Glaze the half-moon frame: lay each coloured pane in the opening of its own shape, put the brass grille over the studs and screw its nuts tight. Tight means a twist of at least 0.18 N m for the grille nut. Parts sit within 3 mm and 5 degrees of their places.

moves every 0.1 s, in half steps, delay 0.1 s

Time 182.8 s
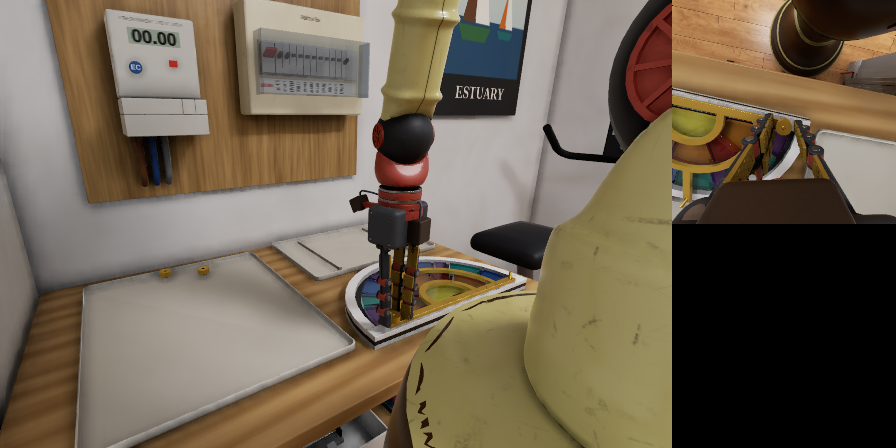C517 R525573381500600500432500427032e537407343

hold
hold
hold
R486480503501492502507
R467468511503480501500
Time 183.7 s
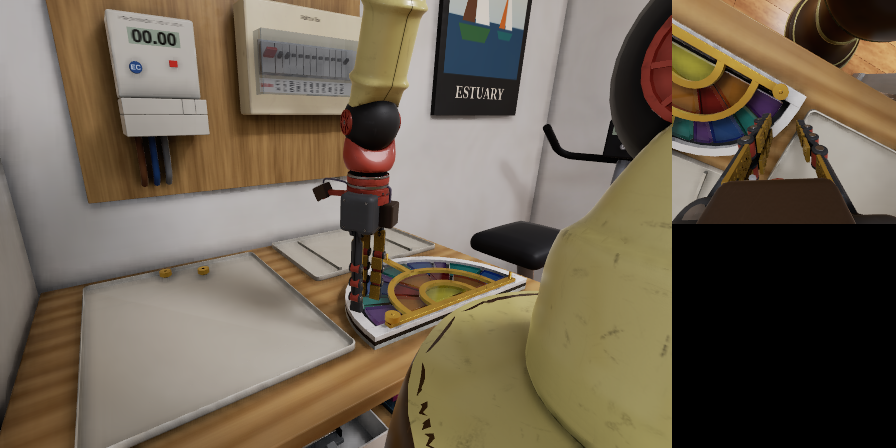C517 R503569390498600506475505403039e529406342

R383500549512418501500
R384500546513418500500
R382500547515418499500
R382498550514420497500
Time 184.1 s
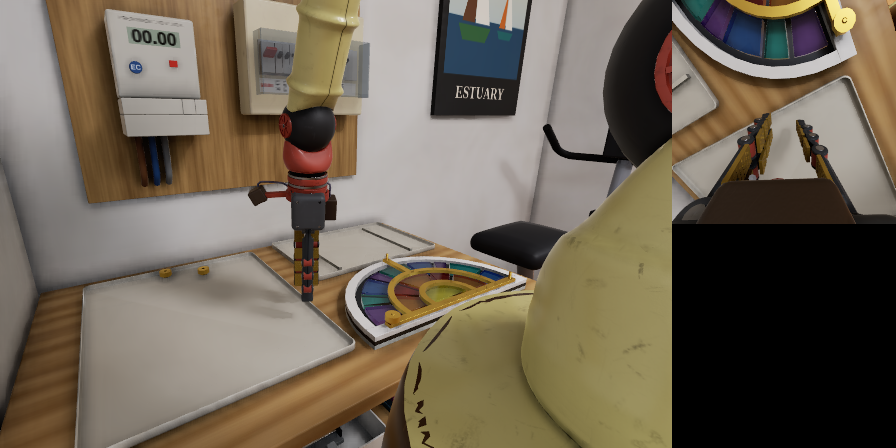C517 R479570400495599513533514407039e517411345

R382500550515420494500
R382500550515420494500
R382500550517420493500
R382498550518420491500
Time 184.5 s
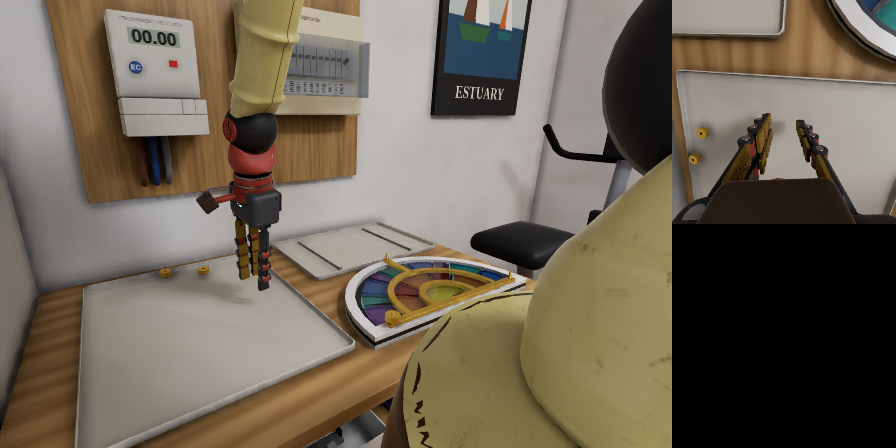C517 R454570410492598519579518441039e505418348

R382500550519420490500
R382500550519420490500
R384500551518420488500
R384498551519422485500
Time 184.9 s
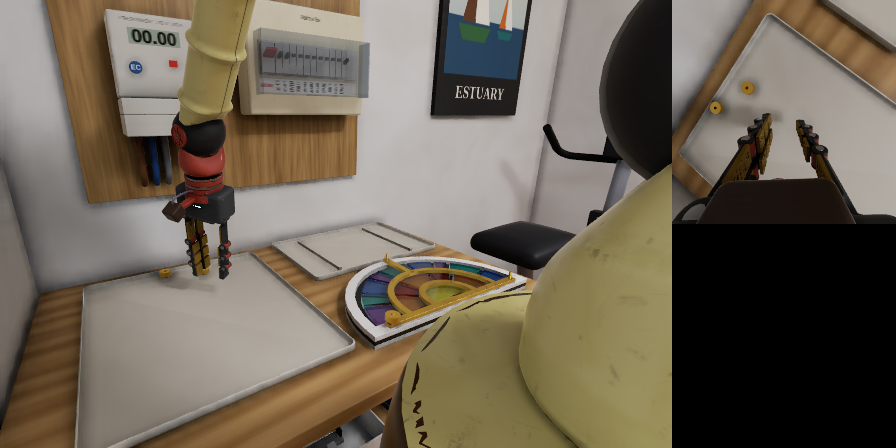C517 R432571419489596525598515488039e493427352

R388498549521426484500
R397500544520432487500
R420502534517446489500
R449504523511462492500
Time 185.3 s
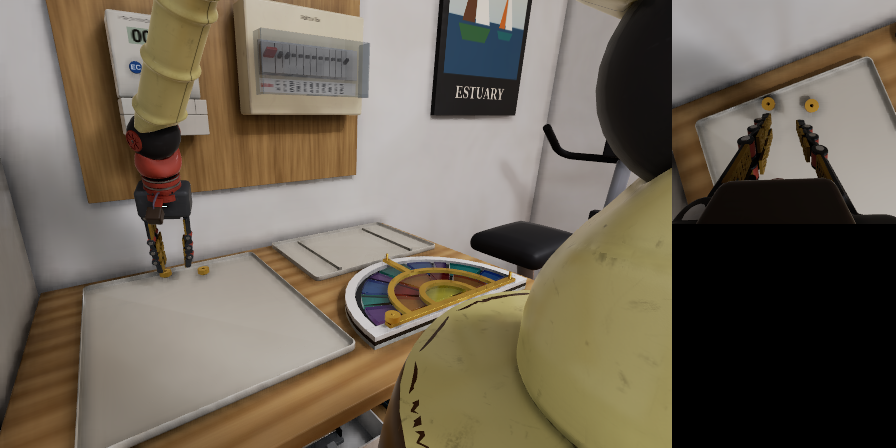C517 R409572429486594531592501539039e482438354

R477502512507480496500
hold
hold
hold
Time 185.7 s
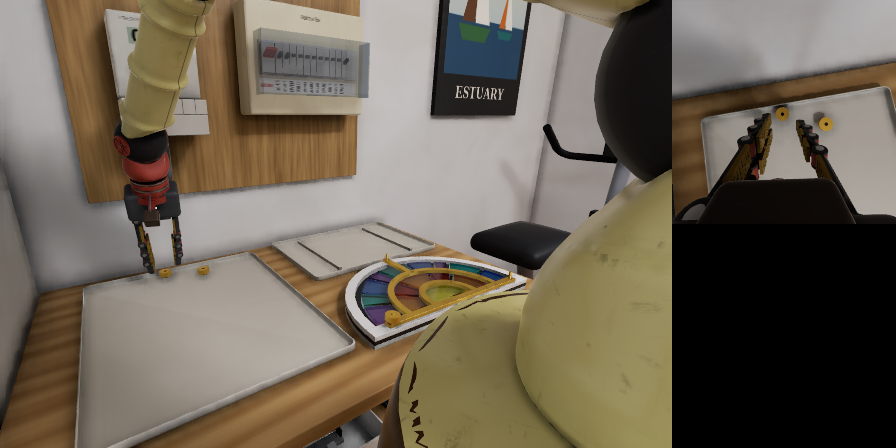C517 R407572430485593532590499544039e481440355

hold
hold
R501498502
hold
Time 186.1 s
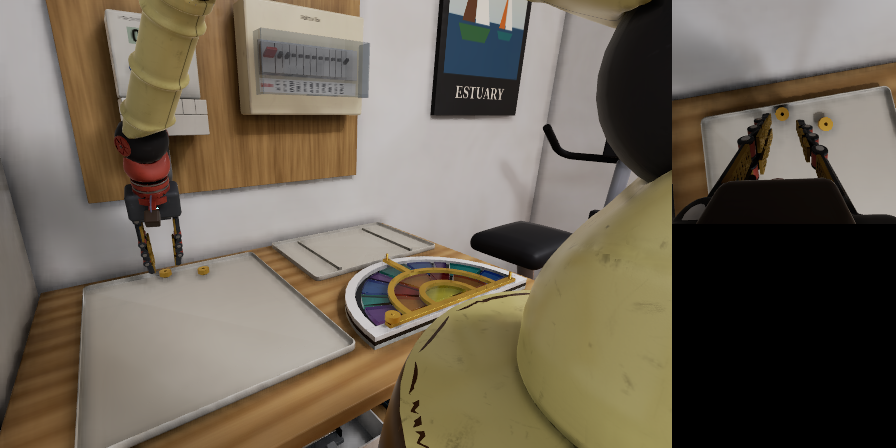C517 R407572430485593532590499544039e480440355

hold
hold
R498508508500496500500
R492518515500490500500
R491526521500488500500
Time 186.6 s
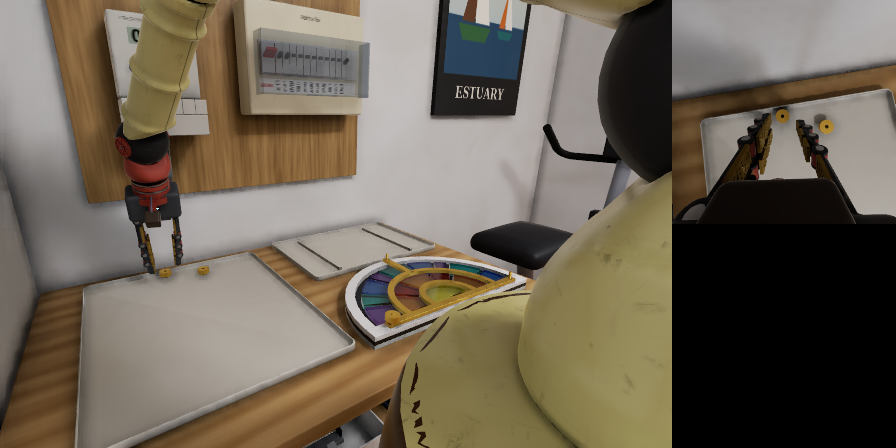C517 R406574432484594532588499547039e480443356

R492522518501488502500
R497514511
R502506504501496502480
R502504499
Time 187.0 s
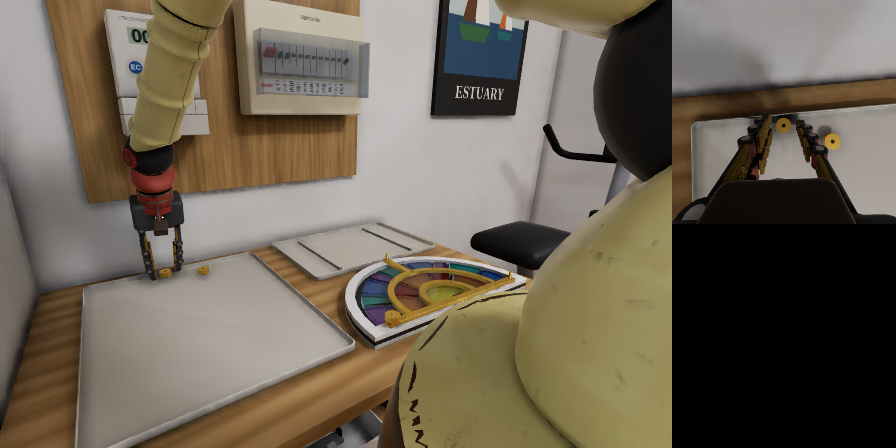C517 R405579434482593531585500552039e479446359

R504504498500500500476
R502502499
hold
R502498499
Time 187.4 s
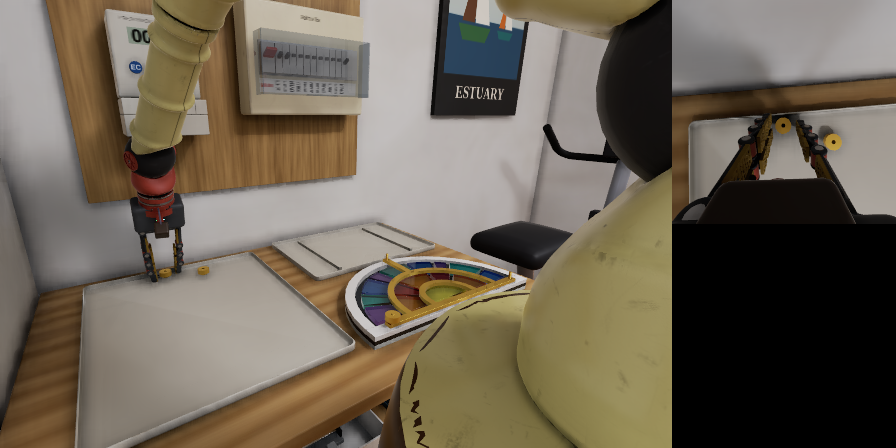C517 R404580434482593531586500552028e479447359

hold
hold
hold
hold
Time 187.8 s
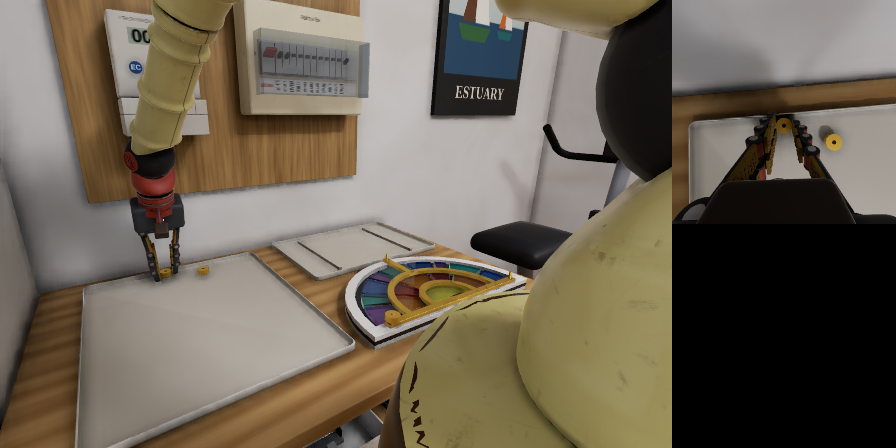C517 R404580434482593531586500552024e479447359

R504494498
R509478491
R515460481
R521444468
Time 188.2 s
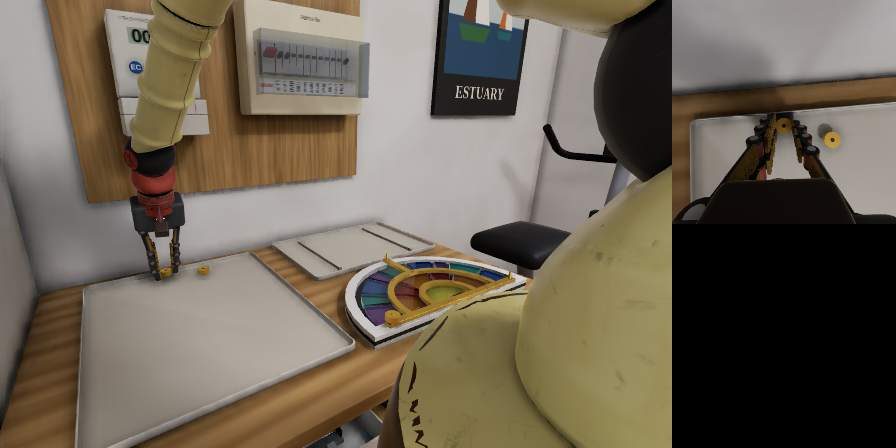C517 R406575432481593531586500552024e480443357

R532442462499498498500
R557454474496482493500
R585470493495462487500
R609484512492448484500
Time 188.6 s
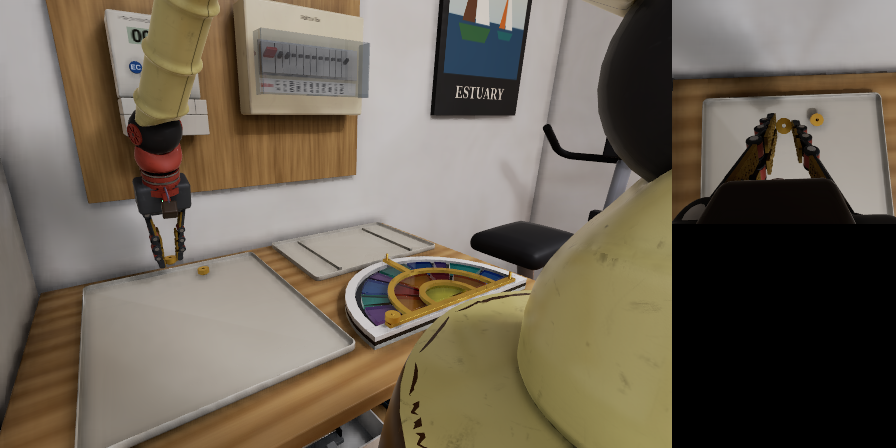C517 R419567428482595526575496566024e488431355

R620490520491440482500
R626494523492436484500
R628496522492432486500
R629496521491430487500
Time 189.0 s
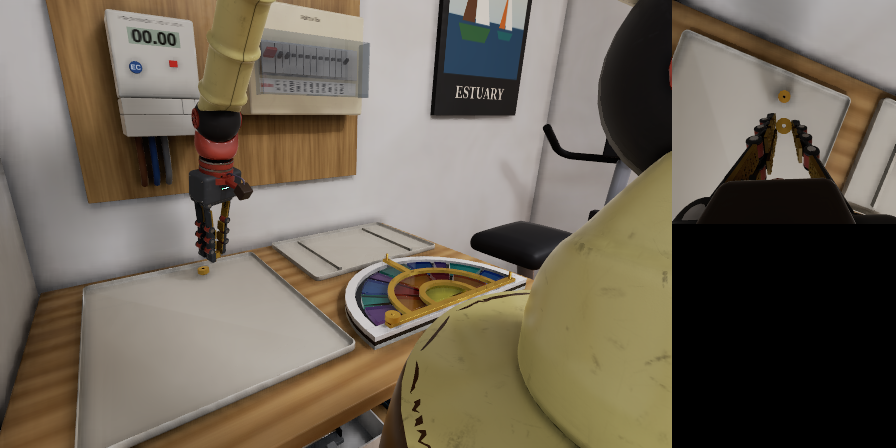C517 R445566432483598513536494593024e501426361

R632492522492428489500
R635494523491428491500
R635494523490428494500
R635494523489428497500
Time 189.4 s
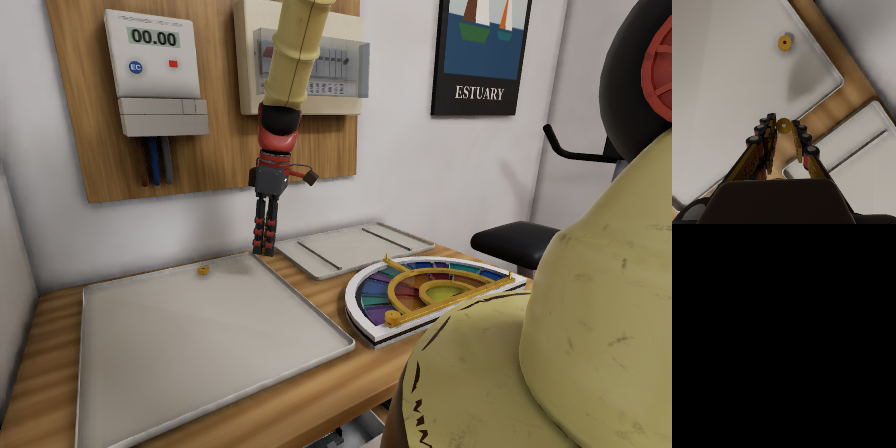C517 R469565437485599500492499600024e515425368

R634494521490426498500
R634494521490426503500
R634494521489428506500
R635494523489428508500
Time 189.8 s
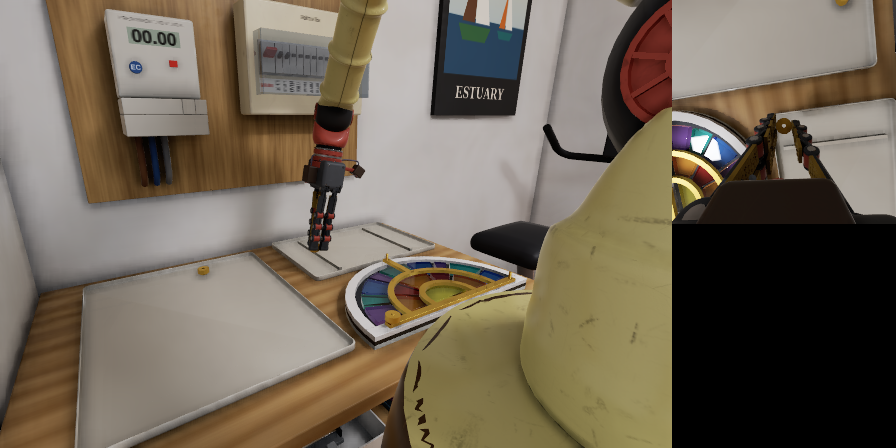C517 R500565443486598483438505578024e529427376

R635494523490428510500
R627498521489432513500
R619500518489436513500
R596506514492450511500
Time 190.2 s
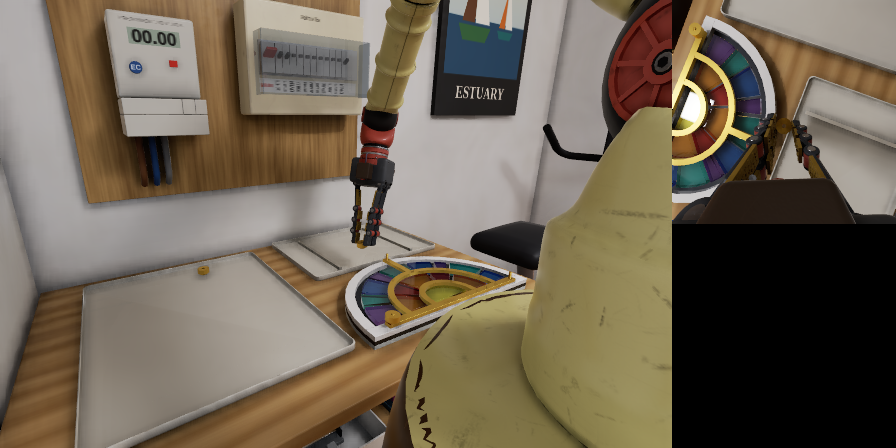C517 R523565447488595470411503545024e541434385

R566514510495466507500
R536514503497480504500
hold
hold
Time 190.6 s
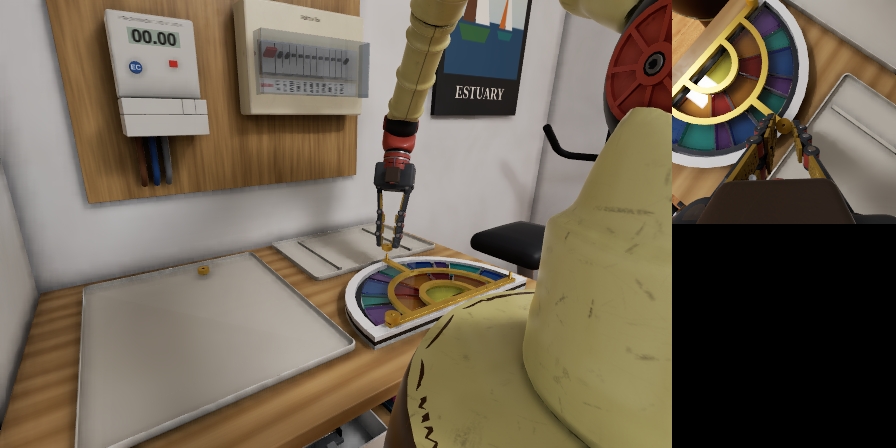C517 R532567449490593465404500529024e546439388

hold
hold
hold
hold
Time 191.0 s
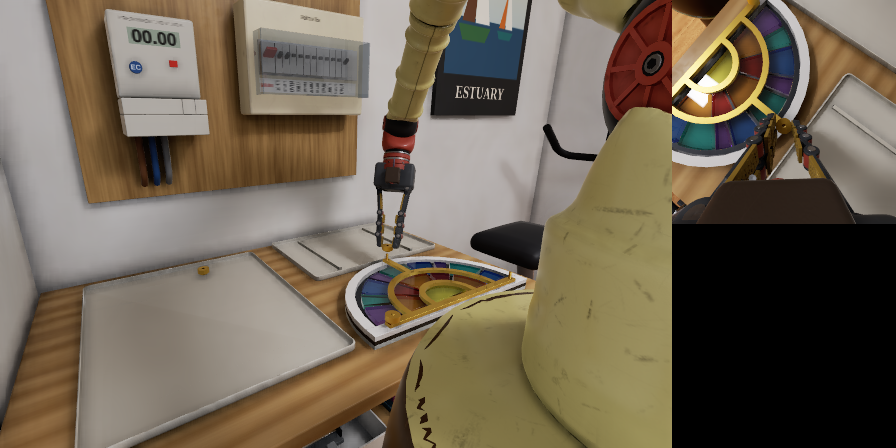C517 R532567449490593466404500530024e546439388

hold
R500494496
hold
hold
hold
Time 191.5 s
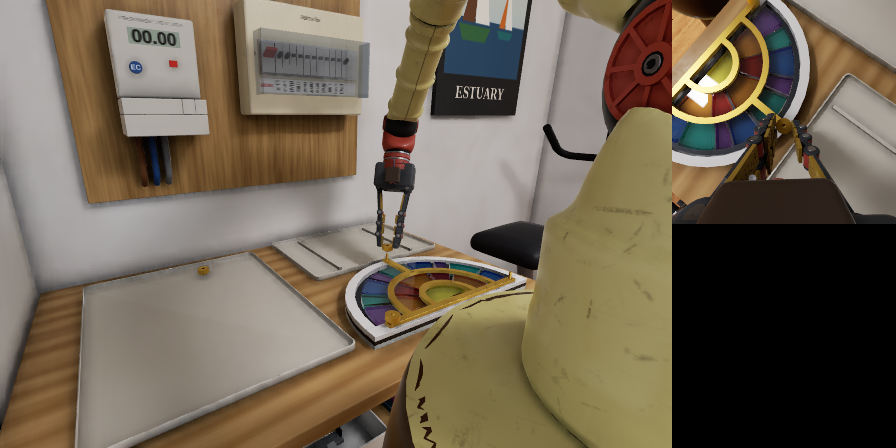C517 R532567449490593466404500530024e546439388

R500500496
R500504496
R500506496
R501504497
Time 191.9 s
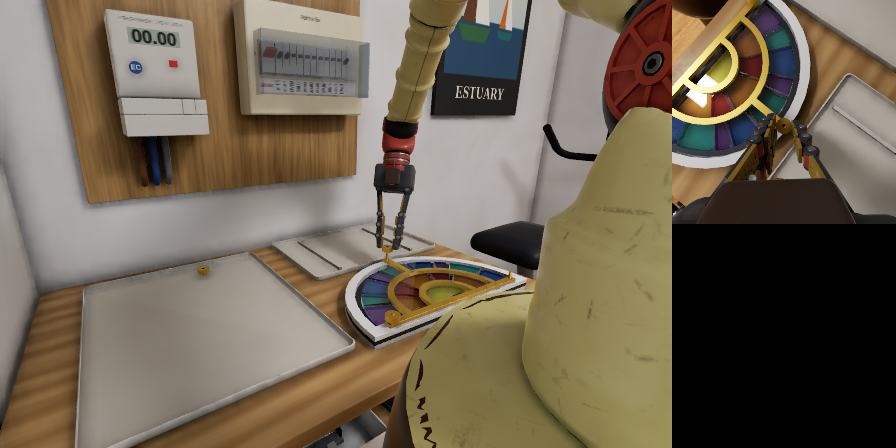C517 R532569448490593466404500530024e546439388

R501506497
R500508496
R500510496
R501508497
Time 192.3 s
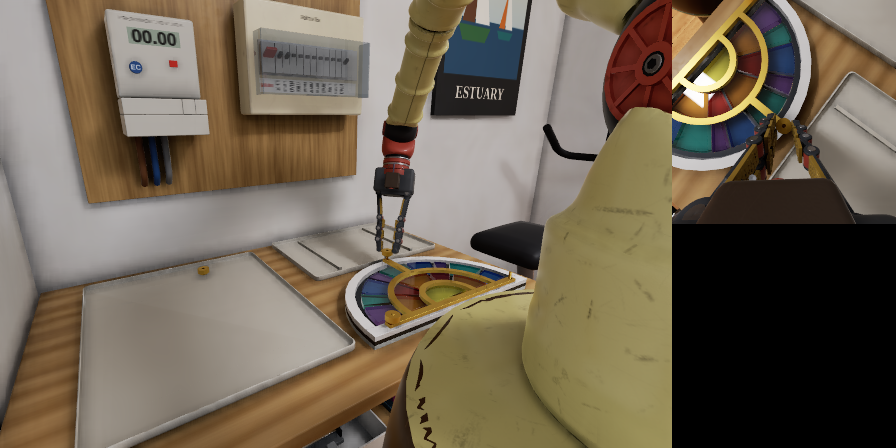C517 R532571448490593466404500530024e545441389

hold
hold
R501498497502500499514
R501498497500500500510
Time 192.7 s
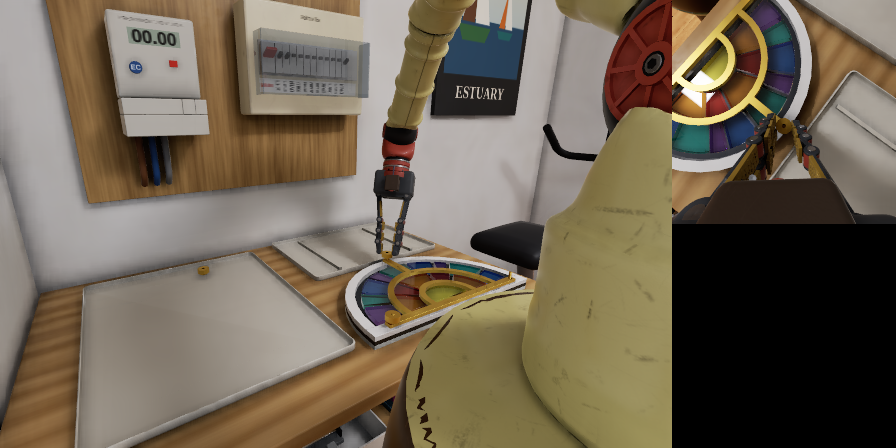C517 R532572448490593466404500530024e545441389

hold
hold
hold
hold
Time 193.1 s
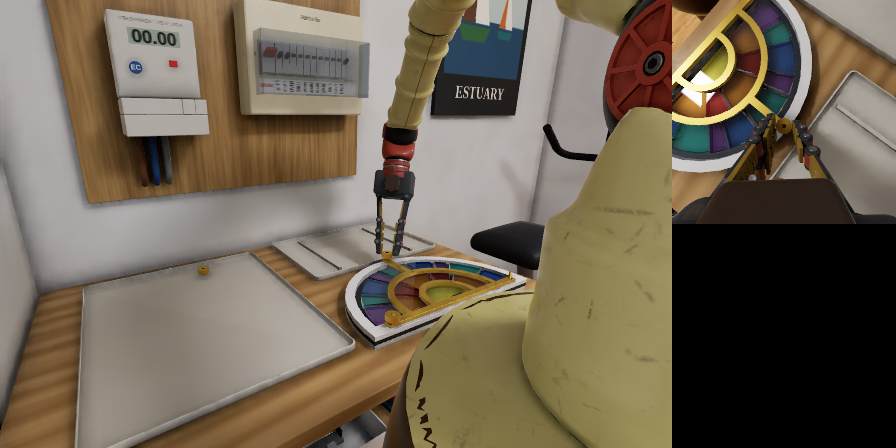C517 R532572448490593465404500530032e546442389

hold
hold
R500496496502500499500
R500496496512500496500
R499498494520500494500
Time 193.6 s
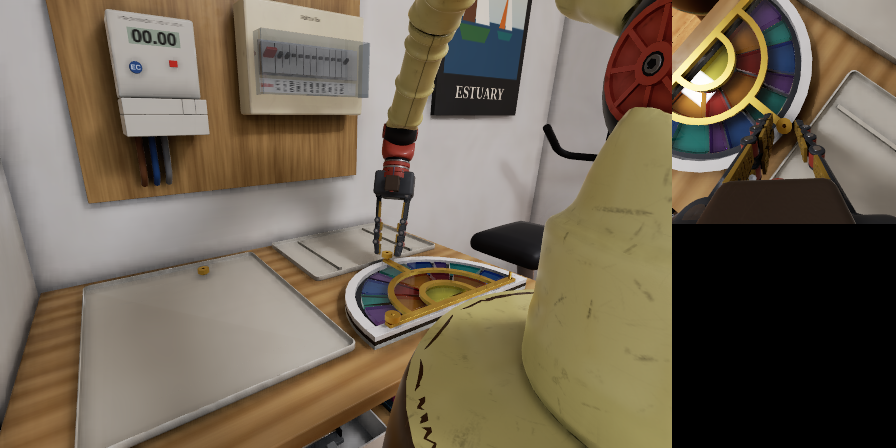C517 R532572448491594468404501530034e545440388

R498496492524500494500
R498500492526500493500
R499500494525500491500
R499500494525500491500
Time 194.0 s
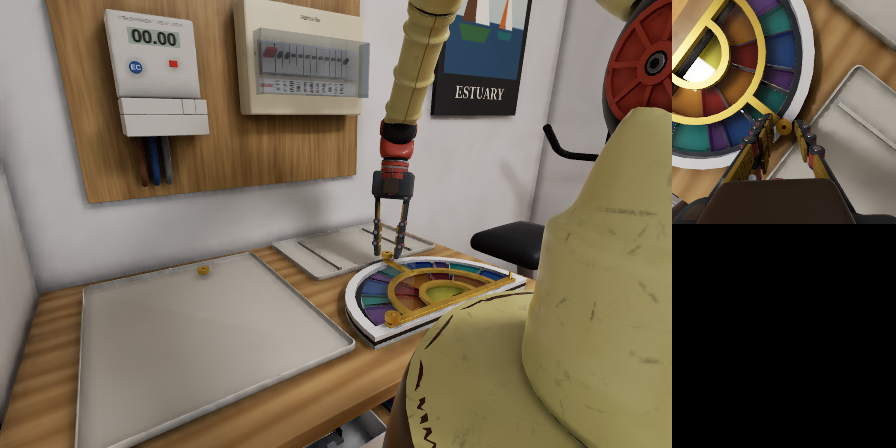C517 R531573447495598483404500530034e543432381

R500498496525500491500
R499498494523500492500
hold
R500496496506500499500
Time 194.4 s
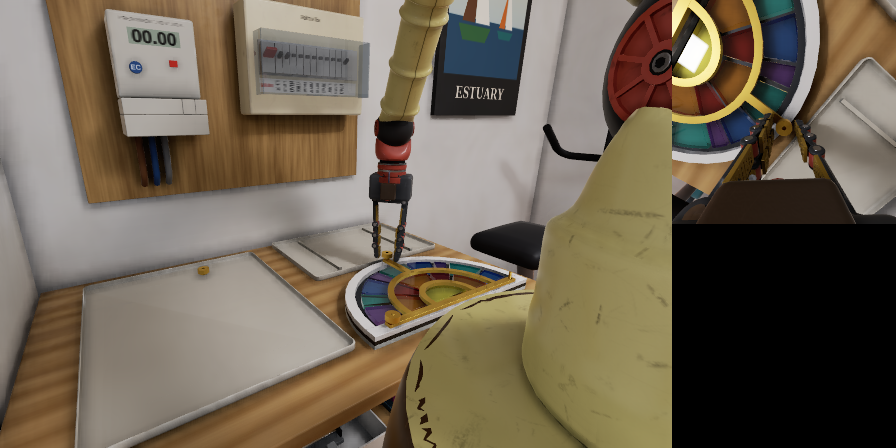C517 R531573447500600499404500529034e541427376

hold
R501496497500500500500
hold
hold
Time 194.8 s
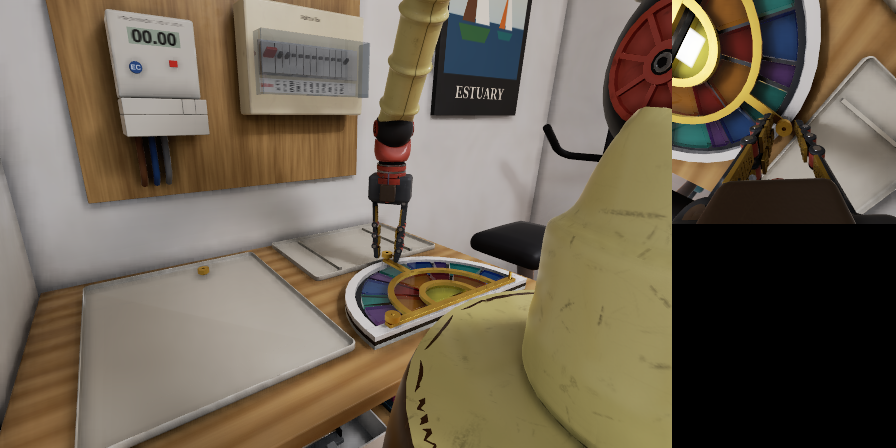C517 R531573446500600500404500530034e541426375

R499496498500500500482
hold
hold
hold
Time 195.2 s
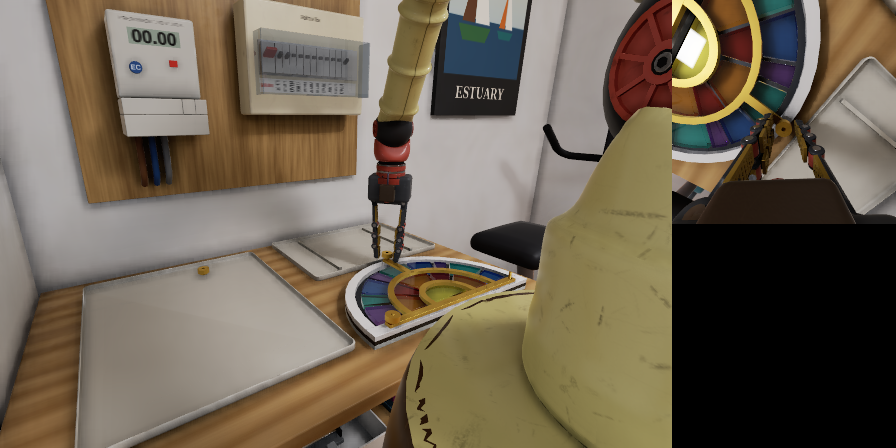C517 R531573447500600500404500529024e541426376

hold
R501496497
hold
hold
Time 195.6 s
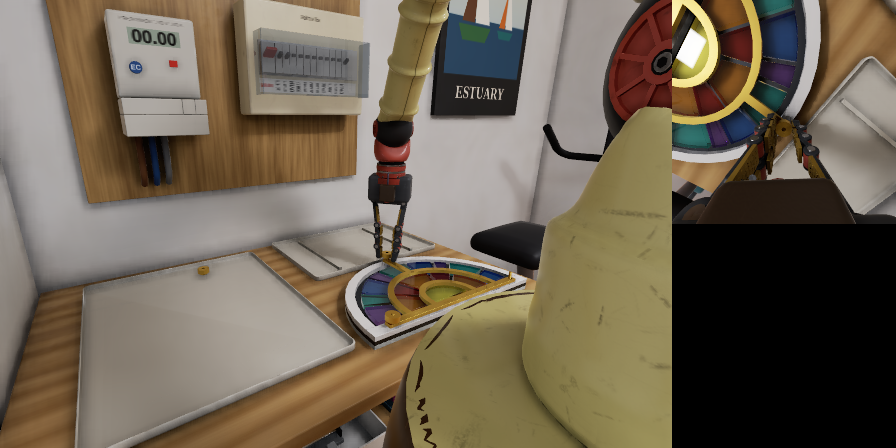C517 R531573447500600500404500530023e541426376

R501496497500500500504
hold
hold
hold
hold
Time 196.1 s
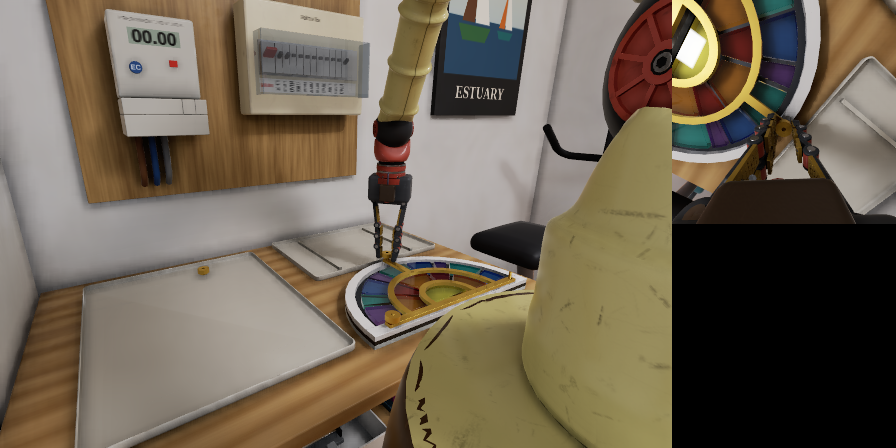C517 R531573447500600500404500530023e541426376

hold
R501496497500544500500
R501496497500588500500
R501496497500610500500
R503496496502610499500
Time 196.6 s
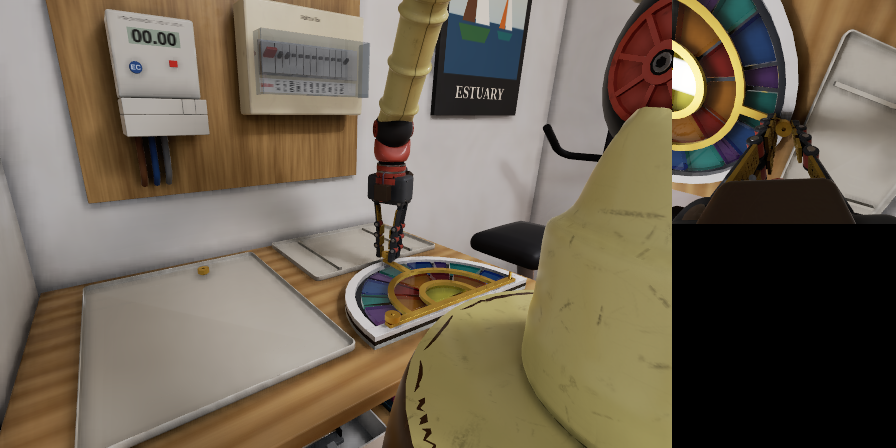C517 R531573447500600500430500572023e541426376

R503496496502610499500
R503496496500612500500
R503496496500612500500
R503496496500610500500
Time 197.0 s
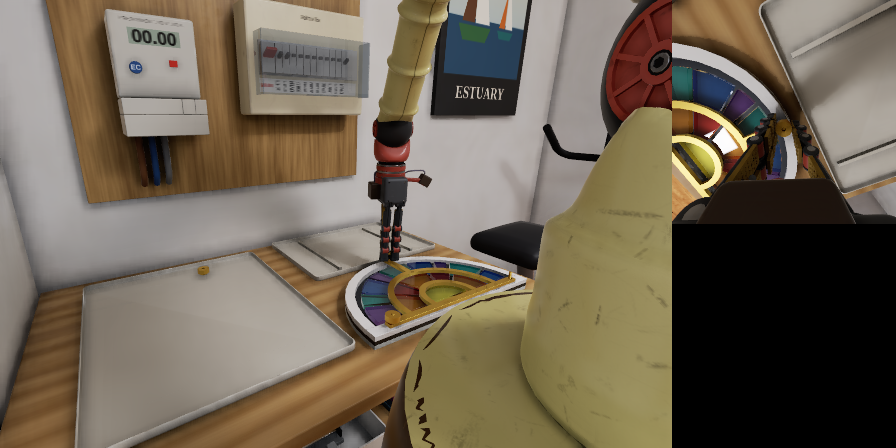C517 R531573447500600500503500600023e541426376

R503496496500610500500
R502496495500612500500
R502496495500612500500
R502496495500610500500
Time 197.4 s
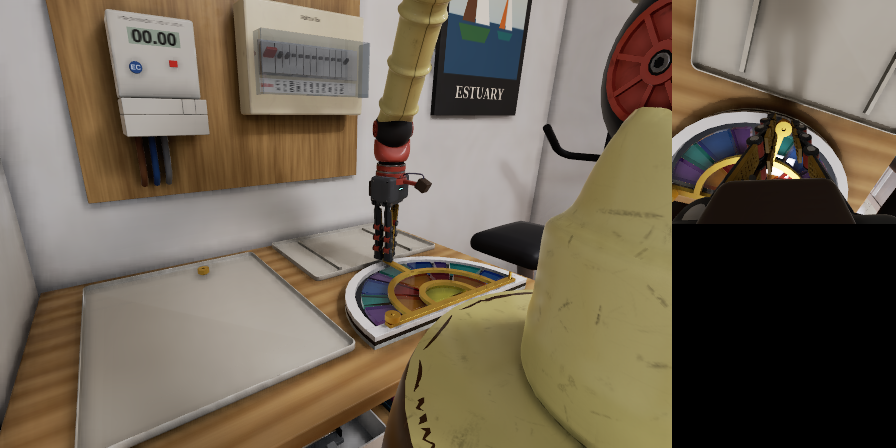C517 R531573447500600500580500560023e541427376

R502496495502610499500
R500496496502610499500
R500496496500610500500
R500496496500612500500
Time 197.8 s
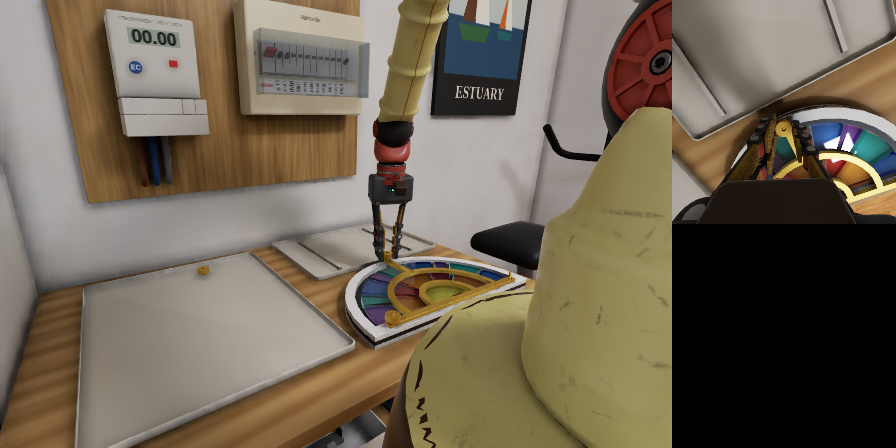C517 R531573447500600500599500485023e541427376

R500496496500612500500
R500496496500610500500
R500496496500610500500
R500496496503612501500
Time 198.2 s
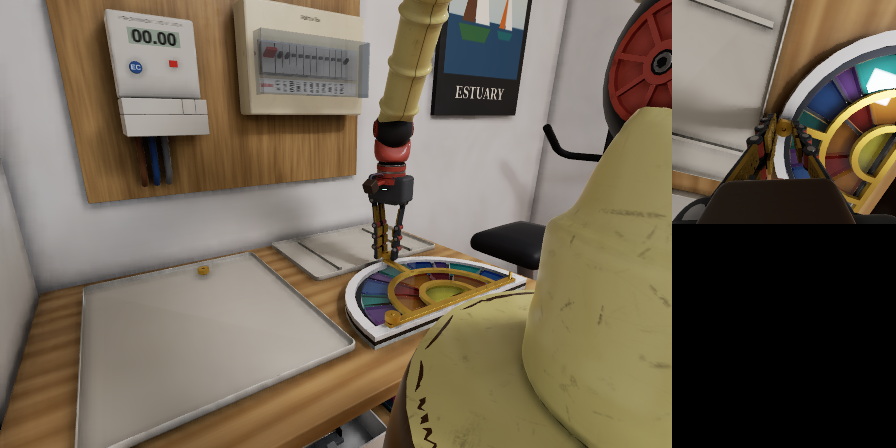C517 R531573447500600500558499419023e541427376

R500496496502612499500
R498494496500610500500
R499494498501610502500
R499494498501610502500
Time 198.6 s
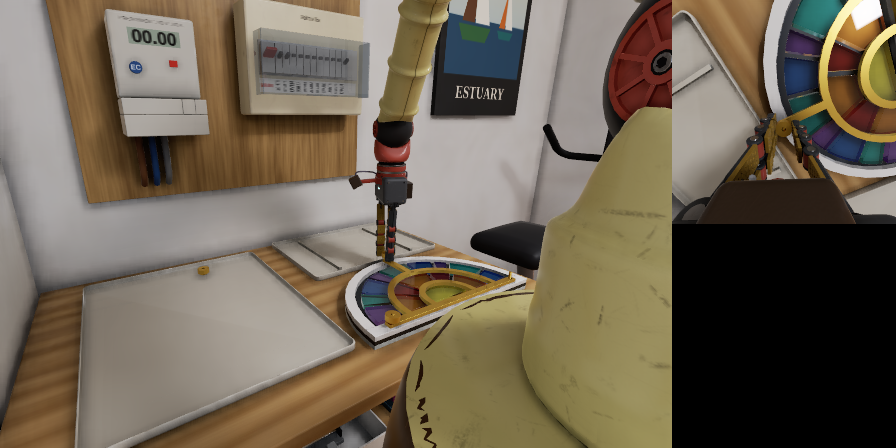C517 R531574446500600500482500402023e541427375

R499494498501612502500
R499494498500612500500
R499494498502610499500
R501494497502602499514
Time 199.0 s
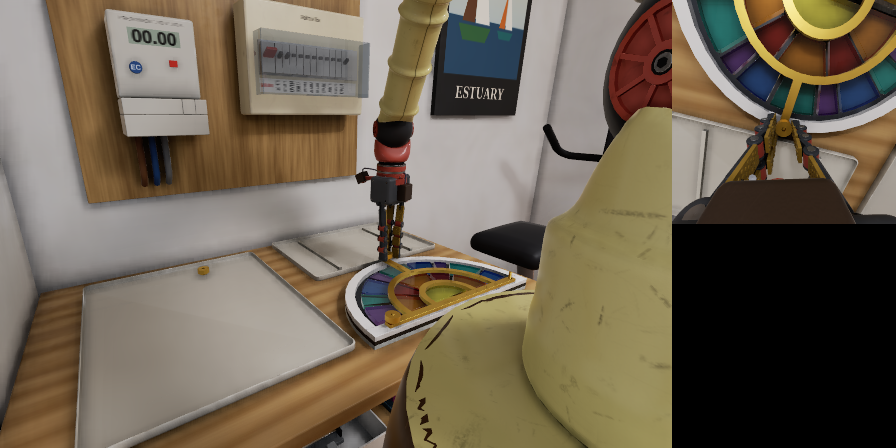C517 R531574446501600500423500436023e541427375

R501494497501566502509
R501494497500528500500
hold
hold
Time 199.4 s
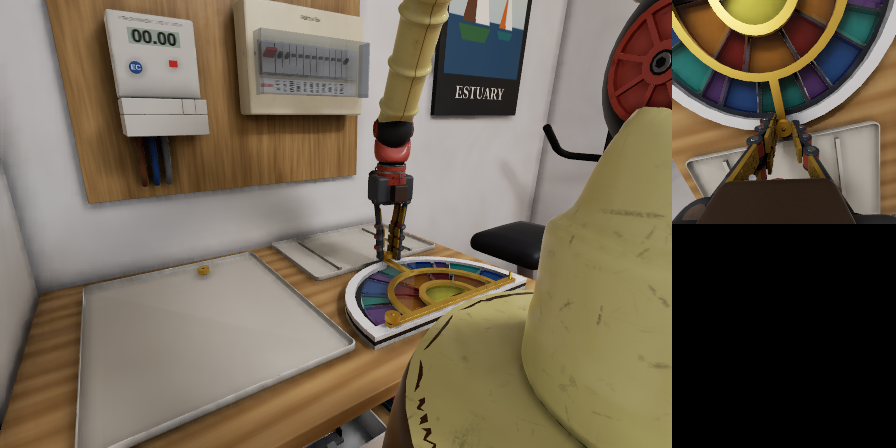C517 R531573447500600499408500462024e541427376

hold
hold
hold
hold
hold
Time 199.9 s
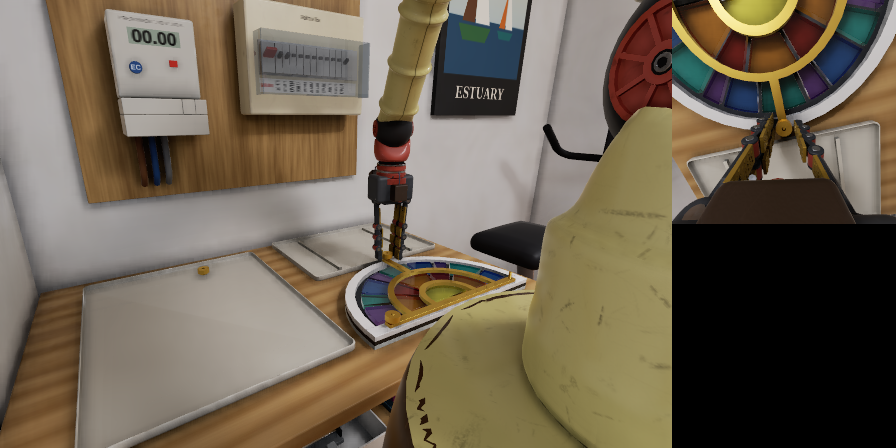C517 R531573446501600499408500462032e541427375

hold
hold
hold
R500496496
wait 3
R501496497501454502500
R501496497500408500500
R501496497500386500500
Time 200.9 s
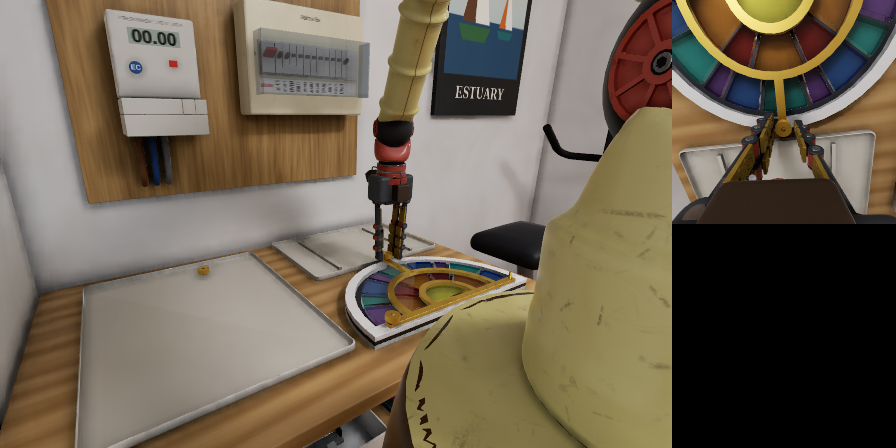C517 R531573446501600500431500428032e541426375

R499496498500386500500
R501496497500386500500
R501496497500386500500
R501496497500386500500
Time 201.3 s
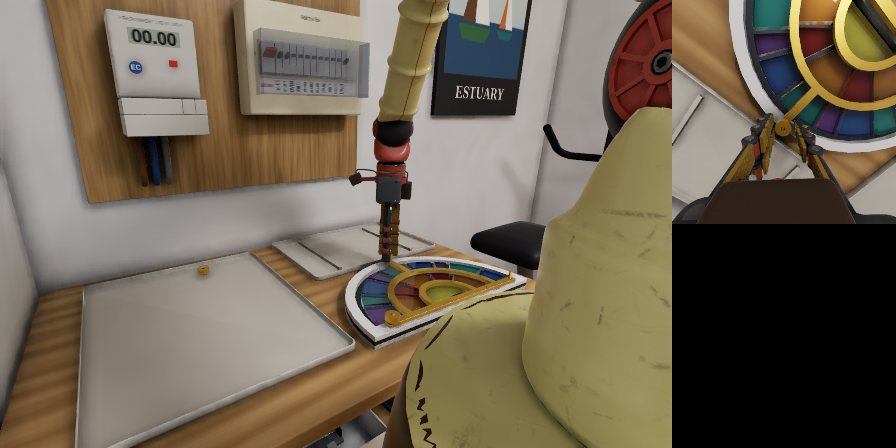C517 R531573446501600500506500400032e541426375

R501496497500386500500
R501496497500386500500
R501496497500386500500
R501496497500386500500
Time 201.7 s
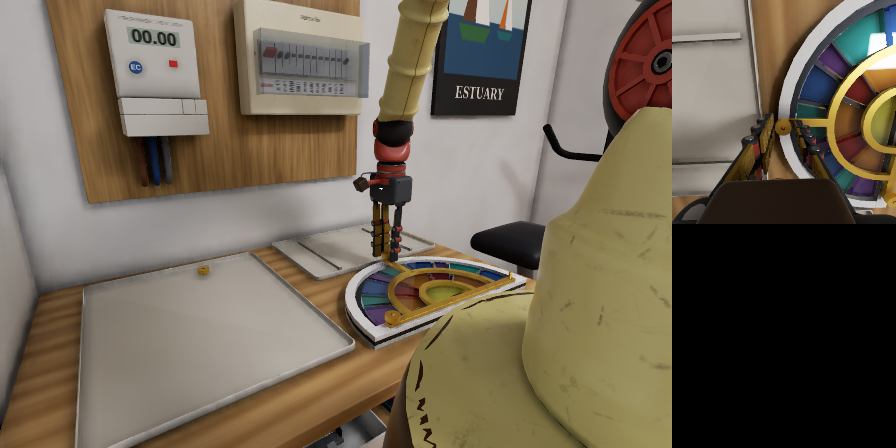C517 R531573446500600500570500429032e541426375

R501496497500386500500
R501496497500386500500
R499496498500386500500
R499496498500386500500
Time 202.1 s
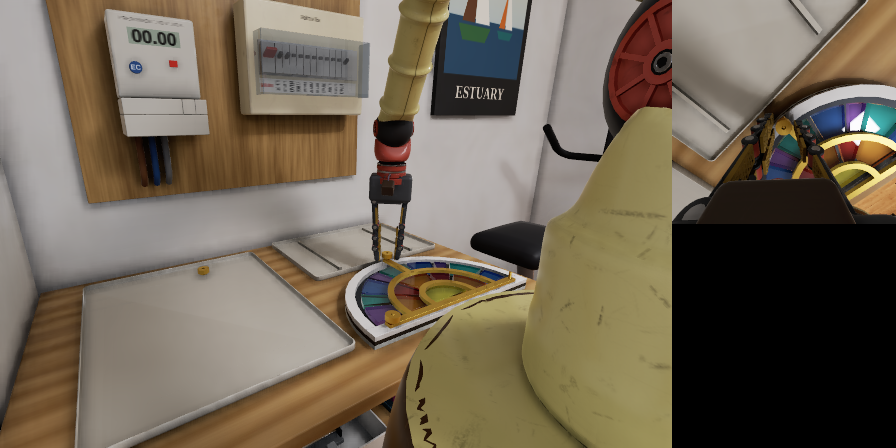C517 R531573446500600500599500514032e541426375

R501498497500386500500
R501498497500386500500
R501496497500386500500
R501494497500386500500
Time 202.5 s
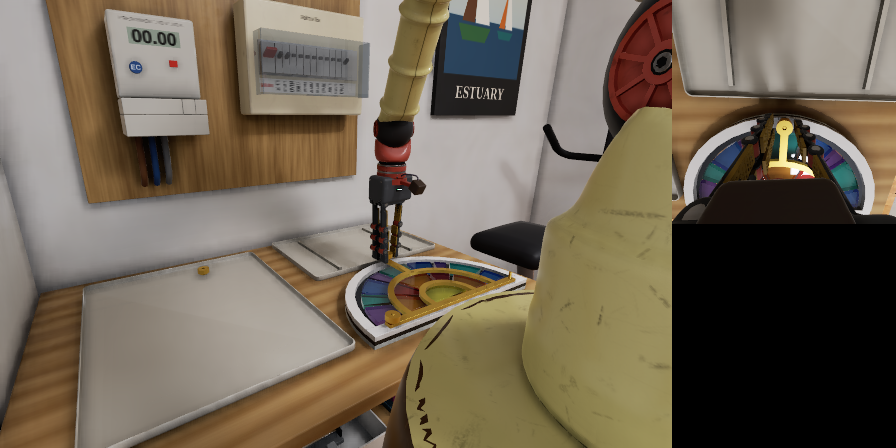C517 R531573446500600500566500575032e541426375

R501496497502386499500
R501496497502386499500
R500496496500386500500
R501496497500386500500
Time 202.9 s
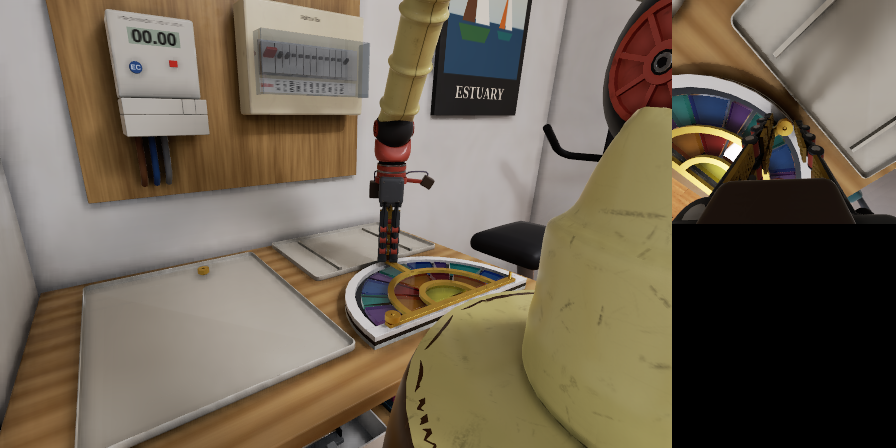C517 R531573446500600500479500598032e541426375

R501498497500386500500
R501496497500386500500
R499496498500386500484
R499496498502386499500
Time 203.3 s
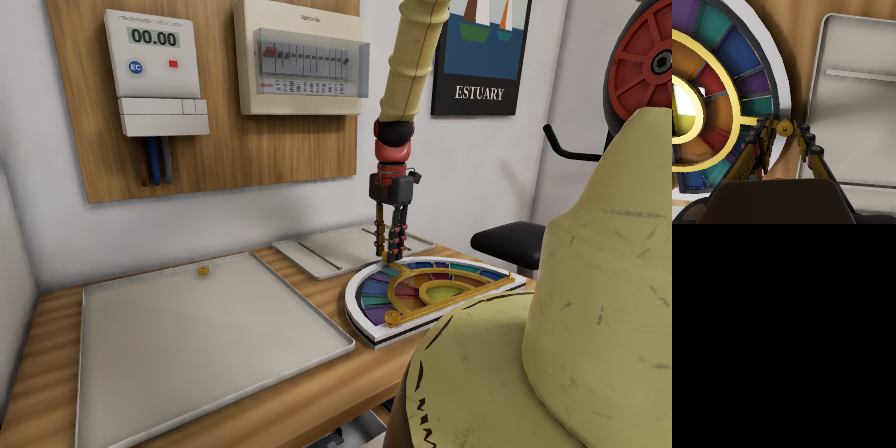C517 R531573447500600500414500551032e541426375

R500496496502392499500
R500496496500430500500
R501496497
hold
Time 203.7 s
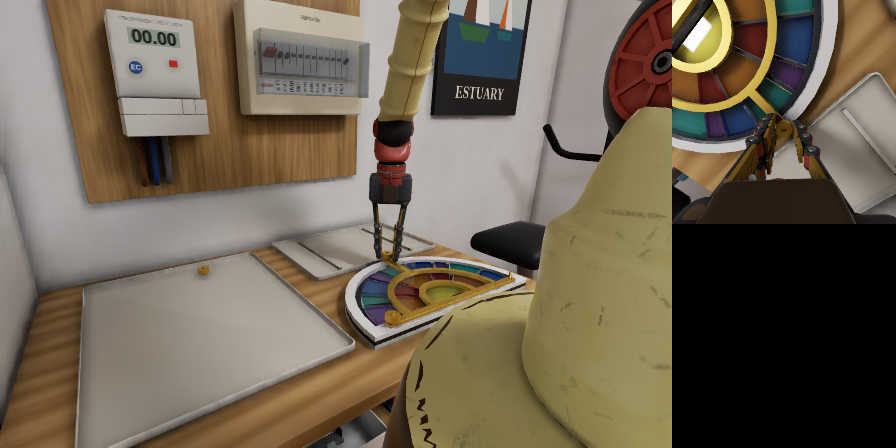C517 R531573446500600500401500513024e541426375

hold
hold
hold
R501496497500546500500
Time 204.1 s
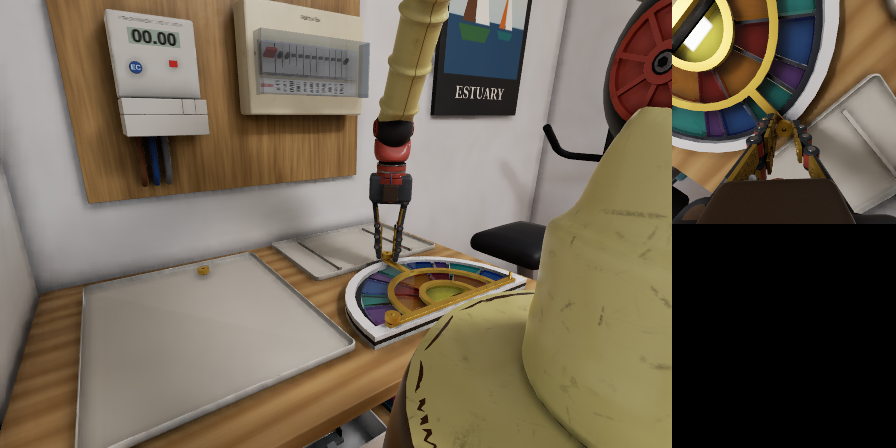C517 R531573446500600500401500513023e541426375

R501496497500590500500
R501496497502612499500
R501496497502614499500
R501496497500614500500
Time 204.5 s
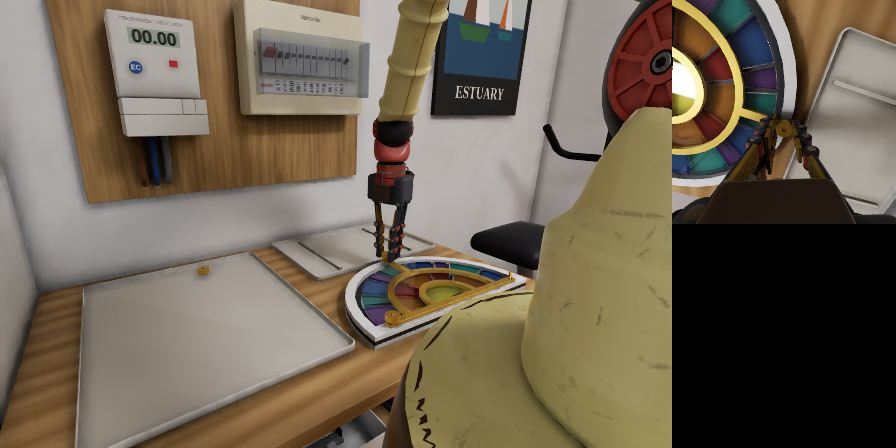C517 R531573446500600500442500581023e541426375

R503496496500614500504
R503496496500614500500
R503496496500614500500
R503496496500614500500
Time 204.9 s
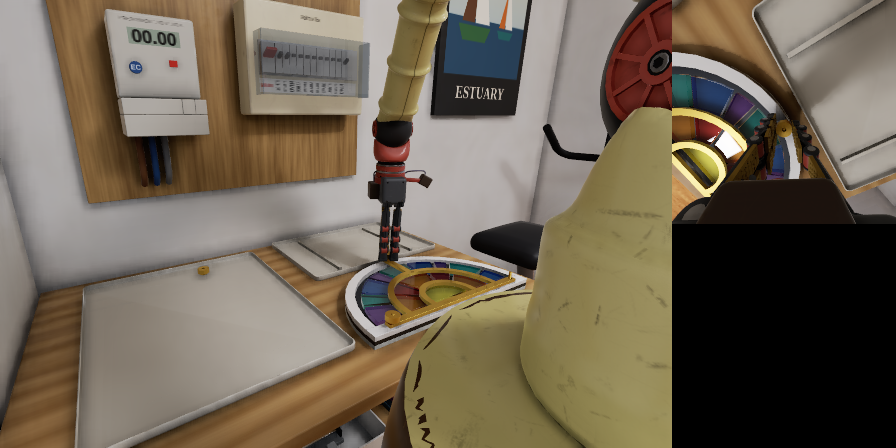C517 R531573447500600500510500600023e541426375

R503496494500614500500
R503496494500616500500
R503496494500616500500
R502496492500614500500
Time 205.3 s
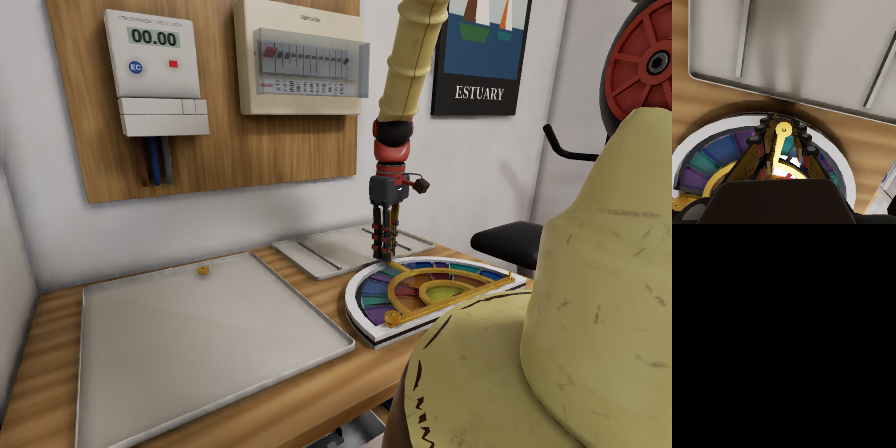C517 R531573447500600500586500552023e541426375

R502496492500614500500
R502496492500614500500
R501494493500614500500
R500494491500614500500
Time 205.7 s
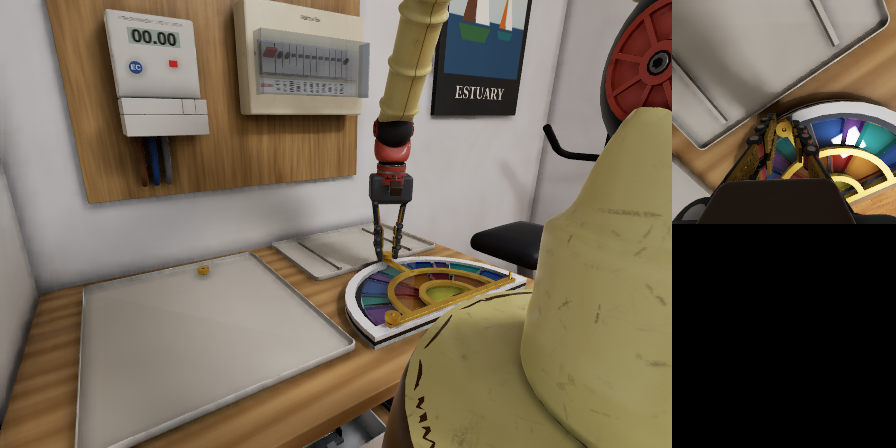C517 R531573447500600501598500483023e541426375

R500494491498614501500
R498494492498614501500
R498494492498614501500
R498494492501614502500
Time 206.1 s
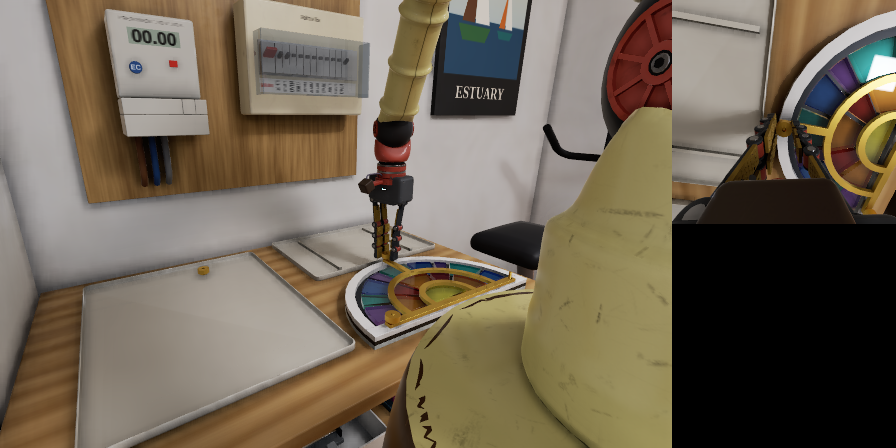C517 R532573447501600500545500411023e541426375

R499494494501614502500
R497494495501614502500
R497494495499614503500
R497494495501614502500
